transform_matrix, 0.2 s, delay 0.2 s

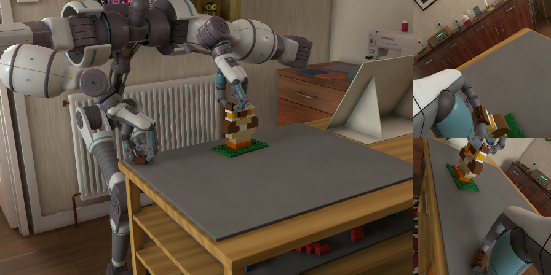R 558 -244 32, 1 0 -100, 76 65 0, 17, tips 22 31 153, 23 84 155, 9 54 93. L 648 33 143, 0 0 -100, -100 -3 0, 14, tips 24 -34 133, 26 -82 135, 9 -55 79. Base. Camera 1788 -887 546, -77 55 -32, 59 81 -2
right matrix: -0.653 0.757 0.006 0.558 0.757 0.653 -0.003 -0.244 -0.006 0.002 -1.000 0.032; gripper: 0.017; thumb: 0.022 0.031 0.153; index: 0.023 0.084 0.155; middle: 0.009 0.054 0.093
left matrix: 0.030 -1.000 -0.001 0.648 -1.000 -0.030 0.002 0.033 -0.002 0.001 -1.000 0.143; gripper: 0.014; thumb: 0.024 -0.034 0.133; index: 0.026 -0.082 0.135; middle: 0.009 -0.055 0.079
base: 0.000 0.000 0.000

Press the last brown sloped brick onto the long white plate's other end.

right matrix: -0.653 0.757 0.006 0.558 0.757 0.653 -0.004 -0.244 -0.007 0.002 -1.000 0.037; gripper: 0.000; thumb: 0.023 0.053 0.147; index: 0.026 0.062 0.148; middle: 0.009 0.053 0.089
left matrix: 0.030 -1.000 -0.003 0.647 -1.000 -0.030 0.003 0.033 -0.003 0.003 -1.000 0.153; gripper: 0.018; thumb: 0.024 -0.030 0.133; index: 0.025 -0.086 0.134
